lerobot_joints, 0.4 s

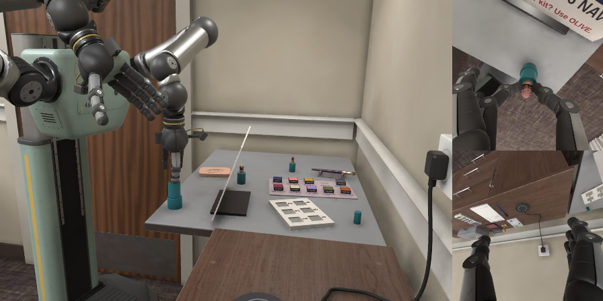R joints 154 64 -125 121 -74 2 54, 560 -342 333, 64 -1 -77, 0 100 -1, 126, tips 0 -75 145, 23 74 147, 0 74 147, -23 74 147. L joints 117 1 -113 101 -66 25 -40, 442 -39 99, -4 5 -100, 65 -76 -7, 15, tips 0 17 144, 23 -84 142, 0 -16 146, -23 -84 142. Torso joints 628. Base. Camera 1049 -885 440, -45 86 -25, 89 46 1
{"right_j1.pos": 153.9, "right_j2.pos": 63.6, "right_j3.pos": -125.0, "right_j4.pos": 121.1, "right_j5.pos": -73.8, "right_j6.pos": 2.0, "right_j7.pos": 54.4, "right_grip.pos": 100, "right_thumb_x.pos": 0.0, "right_thumb_y.pos": -75.3, "right_thumb_z.pos": 145.1, "right_index_x.pos": 23.0, "right_index_y.pos": 73.6, "right_index_z.pos": 146.7, "right_middle_x.pos": 0.0, "right_middle_y.pos": 73.6, "right_middle_z.pos": 146.7, "right_ring_x.pos": -23.0, "right_ring_y.pos": 73.6, "right_ring_z.pos": 146.7, "left_j1.pos": 117.1, "left_j2.pos": 0.8, "left_j3.pos": -112.9, "left_j4.pos": 101.0, "left_j5.pos": -65.6, "left_j6.pos": 25.2, "left_j7.pos": -40.5, "left_grip.pos": 12, "left_thumb_x.pos": 0.0, "left_thumb_y.pos": 16.5, "left_thumb_z.pos": 144.3, "left_index_x.pos": 23.0, "left_index_y.pos": -83.5, "left_index_z.pos": 142.0, "left_middle_x.pos": 0.0, "left_middle_y.pos": -16.2, "left_middle_z.pos": 146.2, "left_ring_x.pos": -23.0, "left_ring_y.pos": -84.3, "left_ring_z.pos": 141.8, "t1.pos": 628.3, "forward.pos": 0.0, "left.pos": 0.0, "turn_left.pos": 0.0}

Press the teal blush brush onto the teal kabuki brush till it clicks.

{"right_j1.pos": 154.0, "right_j2.pos": 63.6, "right_j3.pos": -124.9, "right_j4.pos": 121.1, "right_j5.pos": -73.8, "right_j6.pos": 2.1, "right_j7.pos": 54.4, "right_grip.pos": 100, "right_thumb_x.pos": 0.0, "right_thumb_y.pos": -75.3, "right_thumb_z.pos": 145.1, "right_index_x.pos": 23.0, "right_index_y.pos": 73.6, "right_index_z.pos": 146.8, "right_middle_x.pos": 0.0, "right_middle_y.pos": 73.6, "right_middle_z.pos": 146.8, "right_ring_x.pos": -23.0, "right_ring_y.pos": 73.6, "right_ring_z.pos": 146.8, "left_j1.pos": 116.9, "left_j2.pos": 0.8, "left_j3.pos": -113.0, "left_j4.pos": 101.1, "left_j5.pos": -65.4, "left_j6.pos": 25.1, "left_j7.pos": -40.4, "left_grip.pos": 21, "left_thumb_x.pos": 0.0, "left_thumb_y.pos": 25.8, "left_thumb_z.pos": 144.4, "left_index_x.pos": 23.0, "left_index_y.pos": -89.5, "left_index_z.pos": 139.0, "left_middle_x.pos": 0.0, "left_middle_y.pos": -23.2, "left_middle_z.pos": 146.2, "left_ring_x.pos": -23.0, "left_ring_y.pos": -90.3, "left_ring_z.pos": 138.8, "t1.pos": 628.0, "forward.pos": 0.0, "left.pos": 0.0, "turn_left.pos": 0.0}
